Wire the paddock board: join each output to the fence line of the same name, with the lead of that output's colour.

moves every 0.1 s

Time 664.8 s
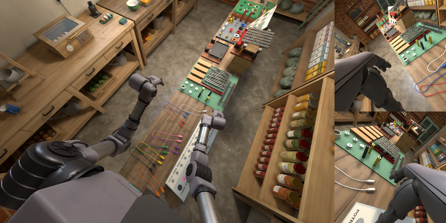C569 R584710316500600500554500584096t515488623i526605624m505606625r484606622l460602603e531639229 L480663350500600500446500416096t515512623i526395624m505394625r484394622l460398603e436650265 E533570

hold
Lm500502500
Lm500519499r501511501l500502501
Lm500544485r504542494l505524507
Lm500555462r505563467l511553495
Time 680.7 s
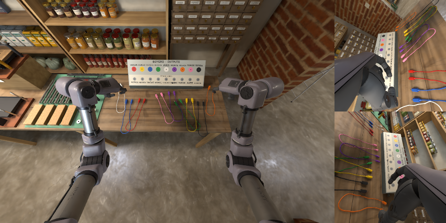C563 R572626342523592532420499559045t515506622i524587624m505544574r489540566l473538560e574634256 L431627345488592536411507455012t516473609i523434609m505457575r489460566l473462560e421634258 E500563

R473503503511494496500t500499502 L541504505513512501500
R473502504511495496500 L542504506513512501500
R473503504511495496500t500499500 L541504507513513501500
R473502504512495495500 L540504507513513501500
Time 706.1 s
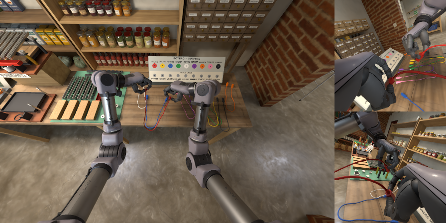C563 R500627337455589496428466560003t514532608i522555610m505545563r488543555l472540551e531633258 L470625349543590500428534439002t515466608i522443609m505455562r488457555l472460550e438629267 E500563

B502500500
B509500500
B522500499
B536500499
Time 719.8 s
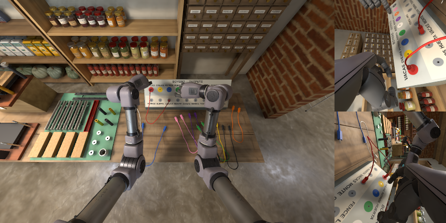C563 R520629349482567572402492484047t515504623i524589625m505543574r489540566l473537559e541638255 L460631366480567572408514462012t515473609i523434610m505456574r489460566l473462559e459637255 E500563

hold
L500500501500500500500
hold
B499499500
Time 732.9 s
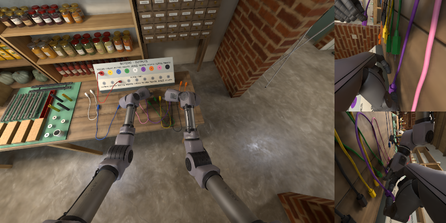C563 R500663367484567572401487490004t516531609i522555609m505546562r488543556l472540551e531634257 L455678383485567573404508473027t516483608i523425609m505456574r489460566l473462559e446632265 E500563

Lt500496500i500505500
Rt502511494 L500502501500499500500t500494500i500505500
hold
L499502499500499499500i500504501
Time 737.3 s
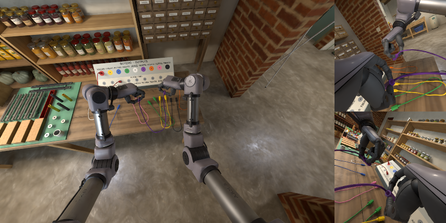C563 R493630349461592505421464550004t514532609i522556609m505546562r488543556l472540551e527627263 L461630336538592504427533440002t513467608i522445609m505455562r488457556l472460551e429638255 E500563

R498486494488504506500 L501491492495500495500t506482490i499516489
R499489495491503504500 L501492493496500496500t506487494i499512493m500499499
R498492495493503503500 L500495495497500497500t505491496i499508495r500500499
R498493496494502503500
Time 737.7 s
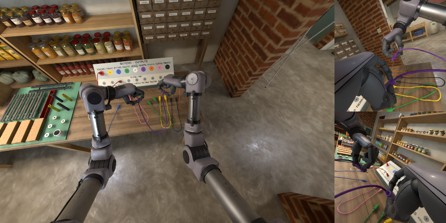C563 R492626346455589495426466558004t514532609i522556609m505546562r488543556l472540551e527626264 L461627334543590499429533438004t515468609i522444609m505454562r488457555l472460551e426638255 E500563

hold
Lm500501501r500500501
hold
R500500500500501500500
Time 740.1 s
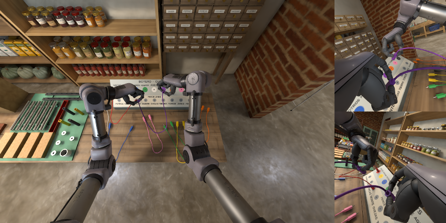C563 R492625346454589494427466559004t515532609i522556610m505546562r488543556l472540551e528626265 L461627334543590499429533438004t516468609i522444609m505455563r488457556l472460551e425638255 E500563

hold
hold
hold
hold
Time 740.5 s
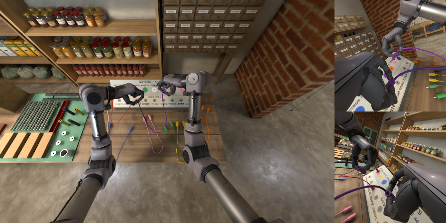C563 R492625346454589494427466559004t515532609i522556610m505546562r488543556l472540551e528626265 L461627334543590499429533438004t516468609i522444609m505455563r488457556l472460551e425638255 E500563

hold
hold
hold
hold
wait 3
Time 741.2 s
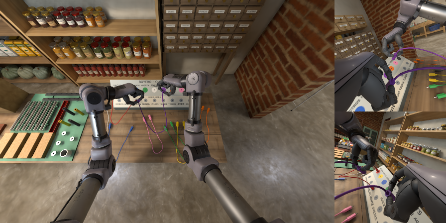C563 R492625346454589494427466559004t515532609i522556610m505546562r488543556l472540551e528626265 L461627334543590499429533438004t516468609i522444609m505455563r488457556l472460551e425638255 E500563

R499508507499500500500 L500512505499501499500
R499517515498501500500 L501526512497501498500
R498524522498501501500 L502538517496502498500
R498527526498501501500t504513494i499490494 L502544521496503498500t502488494i499509496
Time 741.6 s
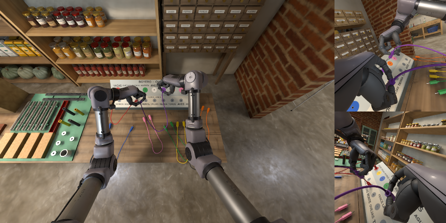C563 R491633353453588491427467561004t515532609i522556610m505546562r488543556l472540551e530624267 L462640339545589494428532439004t516468609i522444609m505455563r488457556l472460551e427638255 E500563

R499526524498501500500t504515493i499488493 L502543521497502498500t502486492i499511494
R499520520t504517491i499486491 L501536521498501498500t503484491i499512493
R499516515t505519490i499484490 L500527517t504482490i499514491
R500513512t505521488i499483488 L500519515t505480489i499516490
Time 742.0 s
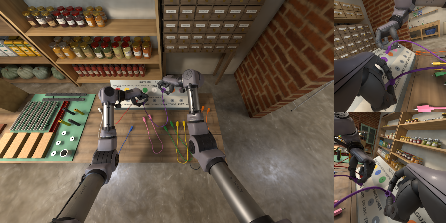C563 R490642361453588490428469562004t515532609i522556610m505546562r488543556l472540551e533619273 L462654347547587490428532439003t515468608i522444609m505455563r488457556l472460551e430635260 E500563

R500507506i499482488 L500509509500500501500t505479488i499517489
R500502502t505520489i499483489 Lt504481490i499515491
Rt505515492i499487492r500501499l500500499 Lt504483491i499513492
Rt504510495i499492495 L500500499t504488494i499509495m500499499r500500499
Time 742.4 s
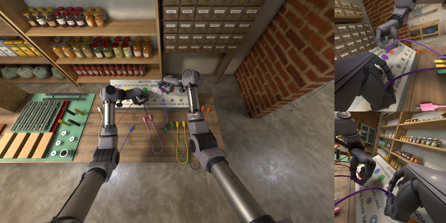C563 R491643362453588491428468562004t514532609i522556610m505546562r488543555l472540551e534618274 L462655349547588490427532439003t514467608i522444609m505455562r488457556l472460551e430633262 E500563

Lt504491495i499507496
hold
Lm500500501
hold
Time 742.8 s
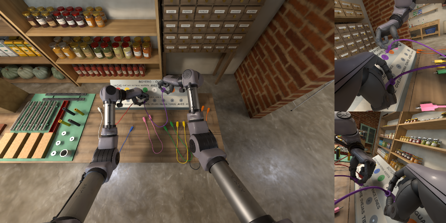C563 R490643362453588491428468562004t515532609i522556609m505546562r488544555l472540550e534618274 L462655349547588490427532439004t515468608i522444609m505454562r488457555l472460551e430633262 E500563

hold
hold
hold
hold
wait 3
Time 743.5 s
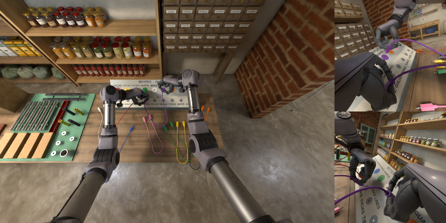C563 R490643362453588491428468562004t515532609i522556609m505546562r488544555l472540550e534618274 L462655348547588490427532439004t515468608i522444609m505454563r488457555l472460551e430633262 E500563

R499503502498501499500 L499503502
R498507504497502498500 L499505504499499501500
R498507505 L499505505
R500505504 L500504505
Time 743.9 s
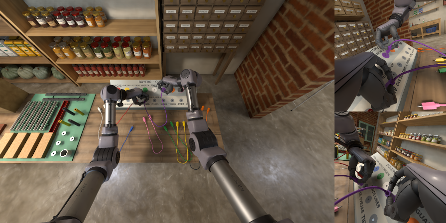C563 R490645363455588489428471564004t515532609i522556609m505546562r488544555l472540550e533616275 L462657350546588490427531438004t515468608i522444609m505454563r488457555l472460551e431633263 E500563

R501503504 L500504504
R500503503501501499500 L500503503501499500500
R500502503504502498500 L499502503504498502500
R500502502507503496500 L499502502507497504500
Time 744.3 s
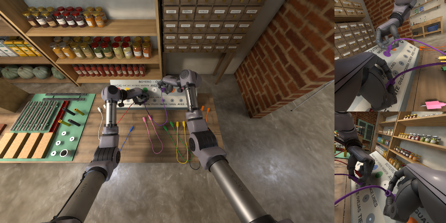C563 R490646365456590493429470564004t516532609i522556609m505546562r488544555l472540550e533616275 L462658352545589494428532438004t516468608i522444609m505454563r488457555l472460551e431633263 E500563

R501502503508504496500 L500502502508497504500
R501502504506503497500t503513494i499489494r500499501l500500501 L499502503507497503500t503488494i499510495r500500501
R501503504503502498500t503515493i499488493 L499503504504498502500t503486493i499511494
R501503504t503517491i499486491 L500503504501499501500t503485493i499513492
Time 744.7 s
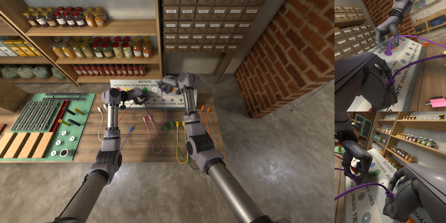C563 R490647366460592502430468565004t517532609i522556609m505546562r488543556l472540551e531619272 L462659353541591503429534438003t517467607i522444610m505454563r488457556l472460551e433635260 E500563

Rt503518490i499484489 Lt503483492i499516490
Rt503520489i499482488 Lt503482491i499517489
Rt503521488i499482487 Lt502481490i499518488
hold
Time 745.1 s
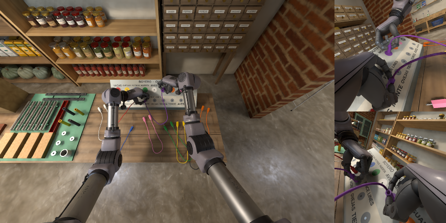C563 R490647367460592502430468565004t516532608i522556609m505546562r488543556l472540551e531619272 L462659353541591503429534438003t517467607i522444609m505454563r488457556l472460551e433635260 E500563

R501501501
hold
hold
hold
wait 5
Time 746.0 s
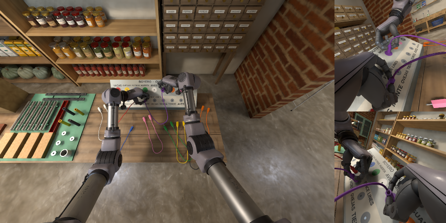C563 R490647367460592502430468565003t516532608i522556609m505546562r488543556l472540551e531619272 L462659353541591503429534438003t517467607i522443610m505454563r488457556l472460551e433635260 E500563

L499502501500500500500
L499503501501501499500
L499504502
L498504502
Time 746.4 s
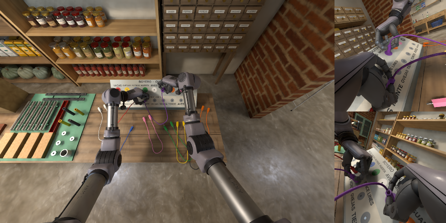C563 R490647367460592502430468565003t516532608i522556609m505546562r488543556l472540551e531619272 L462660353542591503429535439003t517467607i522443610m505454563r488457556l472460551e432635260 E500563

L499503502t502482491i499519487
L499504503
hold
hold
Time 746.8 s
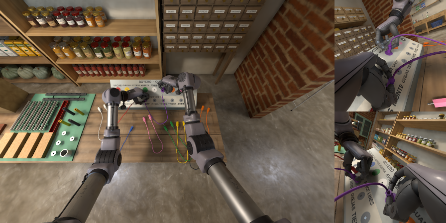C563 R491647367460592502430468565003t516532608i522556609m505546562r488543556l472540551e531619272 L462660354542591504429536439003t517467607i522444609m505454563r488457556l472460551e432635260 E500563

hold
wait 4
Rt502516492i499485491 L499503501t501486494i499515491
Rt501506498i500495498 L500502501500500500500t500495498i499505497
Rt500499500i500501500 L500501500t500501500i500500501
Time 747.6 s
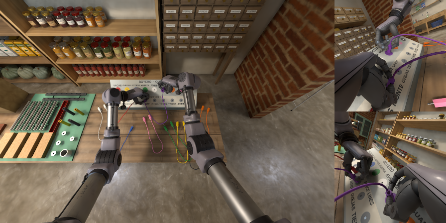C563 R491647367460592502430468565004t516532609i522556610m505546562r488543556l472540551e531619272 L462660354542591504429536439003t516467607i522444609m505454563r488457556l472460551e432635260 E500563

R500500500 L500500500i500499500
R500498497t500499500i500501500 L500498497t500501500
R499496493501499501500t500499500i500501500 L500495493500499501500t500501500i500499500
R499494490502499501500t500497500i500503500 L500493490t500503500i500497500
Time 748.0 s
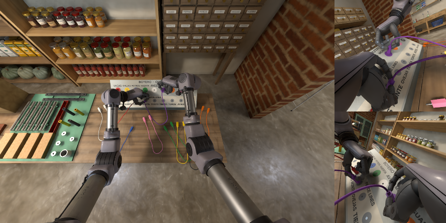C563 R490646365460591502430467564007t516530609i522558610m505546562r488543556l472540551e530620271 L462658352541591504429535439006t516469608i522442610m505454563r488457556l472460551e432636259 E500563

R500493489503499500500t500495500i500504500 L500493489500499501500t500504500i500496500
R500495493t500497500i500504500m500499502r500499502l500499501 L499495493t500503500
Rt500501500i500503500m500498506r500499505l500499504 Lt500500501i501497499m500501505r500502504l500501504
Rm500498507r500499505l501498505 Lt499498501i500498500m500501506r500503506
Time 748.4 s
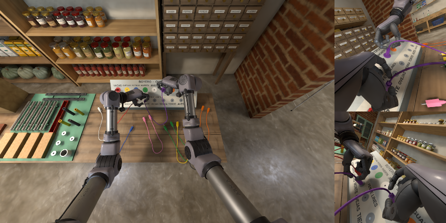C563 R490644363460591504430466563010t516528609i522563610m505544566r488542559l473539554e529623268 L461657349541591505429535438011t516472608i522437609m505455565r488458558l472460553e432638256 E500563

Rm500499507r500499506l500498506 Li500499500m500500506r500503507l500501504
Rm500500506r500499505 Lm500500506r500501506l500501504
Rt500501500r500499504l500500503 L500500500m500501505l500501504
Rt500502500i500498500m500500503 Lt500498500i500502500m500501504r500500503l500501504
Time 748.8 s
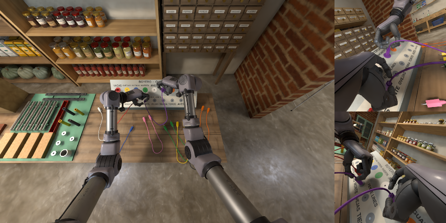C563 R490644363460591504430466563009t516529609i522563610m505543573r489540565l473538559e529623268 L461657349541591505429535438009t515470609i522437610m505456573r489460565l473462558e432638256 E500563

R500500500499502500500t500505500i500495500l500500501 L501499501499498500500t500495500i499505500
R499500500498504501500r500500501 L501499501498496500500
R499501500t500504500i500495500 Li499505500
R499501500500501500500 L500501500t500498500
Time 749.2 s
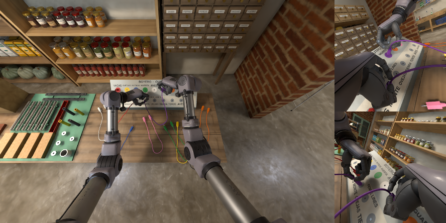C563 R490645363459591504432467566001t516534609i522557610m505543574r489540566l473538559e529623268 L462657350541591504431533435001t515466609i522443610m505456574r489460566l473462560e433638256 E500563

R500501502t500503500 L500502502t500498500
R500502502t500501498i500497498r500500499 L500502502t501497498i500505497m500500499r500500499l500500499
R501503504t501507496i500492495m500500497r500500497l500500498 L500503503t501490495i499510494m500500497r500500497l500500497
R501505505t501511494i499489493 L501505505t501490495i499511493
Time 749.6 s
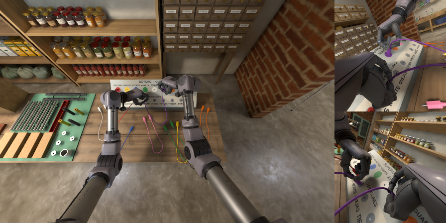C563 R490645363459591504432467566000t517537606i521554608m505543573r489540564l473538558e529623268 L462657350541591504431534435000t517463606i522445609m505456572r489460564l473462558e433638256 E500563

R501506506t500509497i499491496m500500497r500500497l500500497 L501507507i499510494m500500497r500500497l500500498
R500508508m500500497r500500497 L500509508i499510495m500500497r500500497l500500498
R500509509t500509497i500491496m500500497l500500498 L500510509t500490497i499511494m500500497r500500497l500500498
R501508508i499492496m500500497r500500497l500500498 L500508508m500500497r500500497l500500498
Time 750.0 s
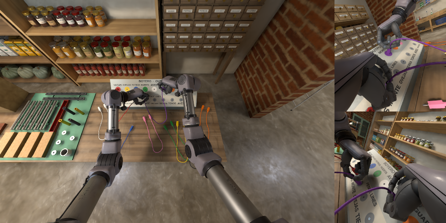C563 R490647365459591504432466566000t518536606i521552607m505543569r489540561l473538556e529622270 L462659352541591504431534436000t516464605i521446608m505456568r489460561l473462555e433637258 E500563

R501508508t499508498i499494497m500500497l500500498 L500509508
Rt499510498i499493497m500500497r500501497l500501498 L500508508t501488497i499511494m500500497r500499497l500499498
R502505506t499512497i499491496m500500497r500501497l500501498 L499506506t501486496i499513493m500500497l500499498
R502503504t500514496i499490495m500500497l500501498 L499503505t501485495i499513492m500500497r500499498l500499498
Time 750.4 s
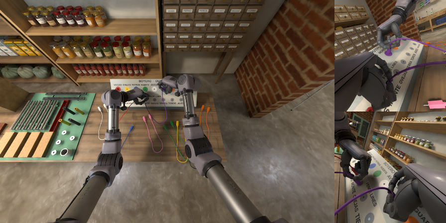C563 R490646365459591505432466566000t518536605i521551607m505543565r488541557l473539553e530621270 L462658351541591505431534436000t516464605i521447608m505456565r488459558l473461553e433637258 E500563

R502501503m500501498r500501498l500501498 L499501503m500499498r500499499l500499498
R502499502t499512496i499491495 L499500502t501486495i499512492m500499498r500499499
R501499502t499510497i499492496m500501499r500501499l500501499 Lt501488496i499511493r500499499l500499499
Rt499508498i499493497m500501499l500501499 Lt501491497i499510494r500499499
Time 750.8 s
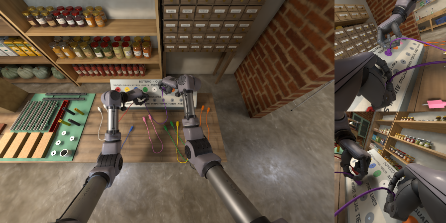C563 R490646364459591504432467566000t517537607i521552608m505544563r488542556l472540551e529622269 L462658351540591504432533435000t516463606i521446609m505455563r488458556l472460551e433638257 E500563

Rt499506499i499495498r500501500 Lt500493498i499508496r500499499
Rt499504500i500497499 L500500503t500495499i499506497
Rt499503500i500498499 Lt500496499i499505497
Rt498497505i500505505m500499503r500499502l500499502 Lt500499500i500501498m500500503r500501502l500501502
R501501502t498484512i501518511m500499506r500497506l500499504 Lt500505501i501494500m500501506r500501505l500501504
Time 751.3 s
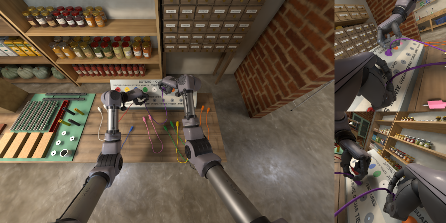C563 R490646364459591504432467566000t517536609i521554611m505544564r488542557l472540552e529622269 L462658351541591504432533435000t516464606i522446609m505455564r488458557l472460552e433638257 E500563

R501501502t498472515i502530514m500498508r500498506l501498507 Lt499509503i501489501m500501510r500502509l501502507
Rt497467513i502532511m500499508r500499506l500498507 Lt499510502i501489501m500501508r500502508l501502506
Rt499481505m500500506r500499505 Lt498509502m500500506r500501505l500501504
Rt500493501i501507501 Lm500500502l500500502
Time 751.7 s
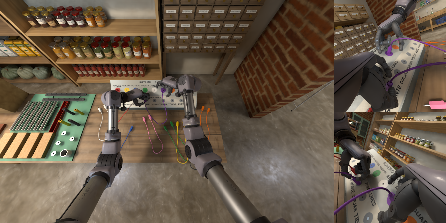C563 R491646364459591504432467566047t515504624i524588625m505543574r489540565l473537559e529622269 L462658351541591504431534435013t516474608i523435609m505457574r489460565l473462559e433638257 E500563

Rr500500502 Lt500501500r500500501
R500499500 L499499500t500499500
R503494500 L497494500t500498500
R505487498 L495489499
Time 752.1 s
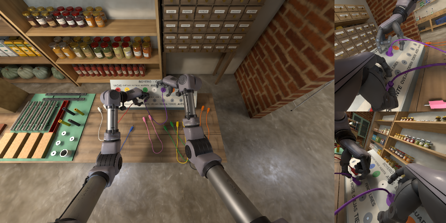C563 R491644364459591504432467566047t515504623i524588625m505543574r489540566l473537560e530622269 L461657351540591504431534435013t515473609i523434609m505457574r489460566l473462560e433637257 E500563

R506478492 L495482494
R507473485501499499500 L495477488
R509476481506496496500 L493475482503501503500
R511480483511493494500 L491474480508503506500
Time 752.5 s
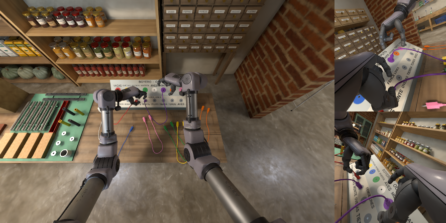C563 R495634358463592509429465561047t515504623i524588625m505543574r489540566l473537560e528625266 L458647346538592508430534437012t515473609i523434609m505457574r489460566l473462560e430639255 E500563

R512488487513491493500 L490480483511504508500
R513494492513491492500 L490487488512504509500
R513497494513491492500 L490491492512505509500
R513499495513491492500 L490493493512505509500
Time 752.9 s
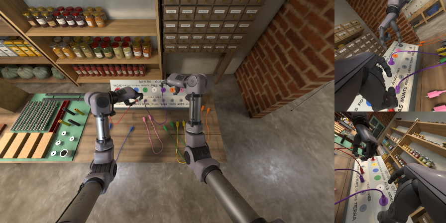C563 R501631355471593523418464544047t515504623i524588625m505543574r489540566l473537560e529627264 L453641341526594523421534449012t515473609i523434609m505457574r489460566l473462560e427641250 E500563

R513499495514491492500 L489494492513505509500
R512499495514491492500 L490494492512504509500
R513499494514491492500 L490494492512504509500
R514499495513491492500 L489494493513504509500
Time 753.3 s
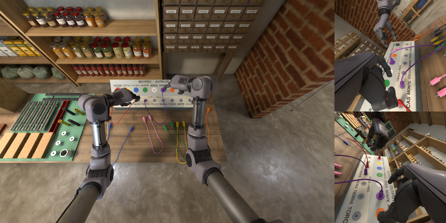C563 R507630353478589539409467525047t515504623i524588625m505543574r489540566l473537560e531630261 L448638339516591539414532460012t515473609i523434609m505457574r489460566l473462560e423643245 E500563

R513499495513491492500 L489495493513505510500
R512499495514491492500 L490494493513505510500
R513499495514491492500 L490494492512504509500
R514500495513491493500 L489495492512504509500
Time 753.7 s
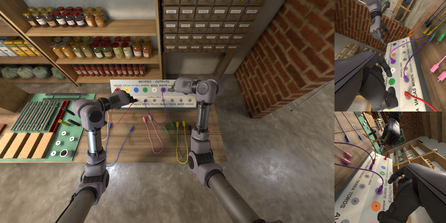C563 R513630352482582554403475506047t515504623i524588625m505543574r489540566l473537560e534633259 L443635336507583555408526472012t515473609i523434609m505457574r489460566l473462560e419645239 E500563

R514500495514491493500 L489495493513505510500
R513500495514492492500 L490495493513505509500
R511500495512492493500 L491495493511504508500
R510499496511493494500 L491496494510503507500
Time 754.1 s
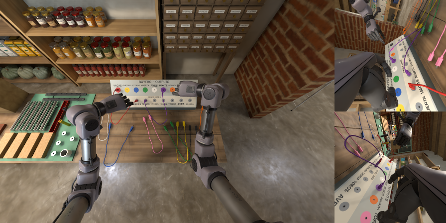C563 R518629350483572568401486490047t515504623i524588625m505543574r489540566l473537560e538637256 L438632334500572569403518482012t515473609i523434609m505457574r489460566l473462560e412645233 E500563

R509500498508495495500 L493497496508502506500
R507500498506496496500 L495498497506502504500
L497499498503501502500
R501500500501499499500
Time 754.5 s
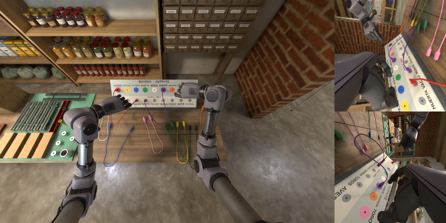C563 R520629350483567572402492484047t515504623i524588625m505543574r489540566l473537560e541638255 L436632333498567574402514485012t515473609i523434609m505457574r489460566l473462560e408644228 E500563

hold
hold
B499499500
B495496501
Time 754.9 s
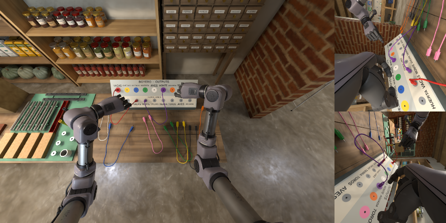C563 R520629350483567572402492484047t515504623i524588625m505543574r489540566l473537560e541638255 L436632333498567574402514485012t515473609i523434609m505457574r489460566l473462560e408645229 E500563

B488489503
B479481505
L502501498 B470473507
R502501497 B464467508
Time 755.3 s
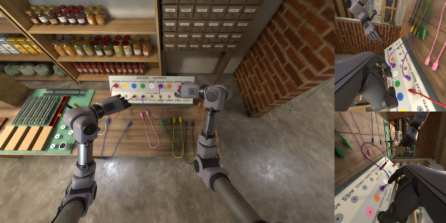C563 R520629350483567572402492484047t515504623i524588625m505543574r489540566l473537560e539638257 L436631333498567574402514485012t515473609i523434609m505457574r489460566l473462560e406644231 E500563

B458462510
B455458511
B452455511
B451455511
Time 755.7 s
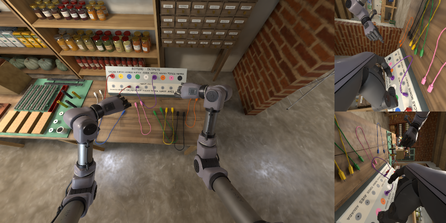C563 R520629350483567572402492484047t515504623i524588625m505543574r489540566l473537560e538638257 L436631333498567574402514485012t515473609i523434609m505457574r489460566l473462560e405644232 E500563

B452456512
B456459511
B459462510
B465467508
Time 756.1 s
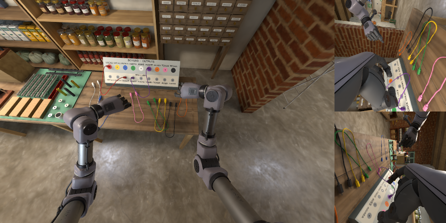C563 R520629349483567572402492484047t515504623i524588625m505543574r489540566l473537560e539638257 L437632333498567574402514485012t515473609i523434609m505457574r489460566l473462560e406644231 E500563

B472474506
B479481505
B489490503
hold
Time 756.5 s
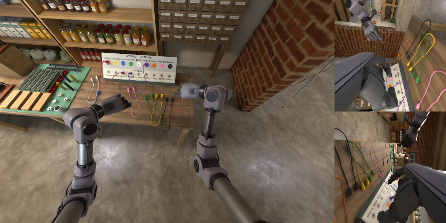C563 R520629349483567572402492484047t515504623i524588625m505543574r489540566l473537560e540638255 L436632332498567574402514485012t515473609i523434609m505457574r489460566l473462560e407644229 E500563

hold
hold
hold
hold
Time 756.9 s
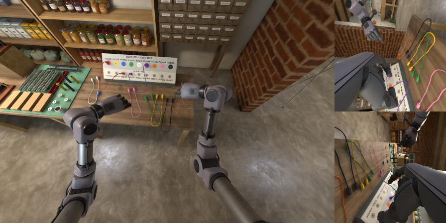C563 R520629350483567572402492484047t515504623i524588625m505543574r489540566l473537560e541638255 L436632333498567574402514485012t515473609i523434609m505457574r489460566l473462560e408644229 E500563

hold
hold
L502510503t500498500i500502500
L503522507500499500500t500500499i500501500
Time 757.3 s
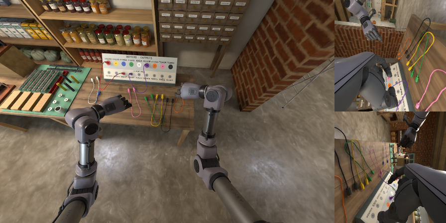C563 R520629350483567572402492484047t515504623i524588625m505543574r489540566l473537560e541638255 L437634334498567574402514485011t515472609i523435609m505457574r489460566l473462560e409645228 E500563

L506535511t501495498i500505498m500500499r500500499l500500499
L507544514500498500500t500501500i500501500m500500501r500499500l500501500
L507549515t500498501i500502501m500500501r500499500l500501500
L507550515500498501500t500495498i499505498m500500499r500500499l500500499
